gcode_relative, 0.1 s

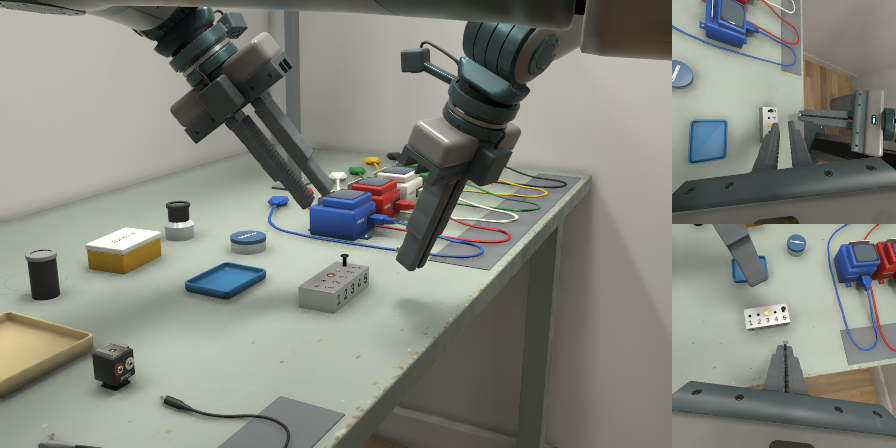R 559 159 777, 38 14 -91, 33 -94 -1, 4. L 634 245 845, -25 -55 -79, -57 -58 58, 17. Camera -101 579 1041, 86 -42 -28, -44 -90 0

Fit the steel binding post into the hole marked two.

T1 G91 G1 X0.8 Y3.8 Z3.4 A1.9 B-3.2 C4.7 S0.0
T2 G91 G1 X-8.2 Y-8.5 Z-1.0 A0.0 B0.3 C0.0 S16.8
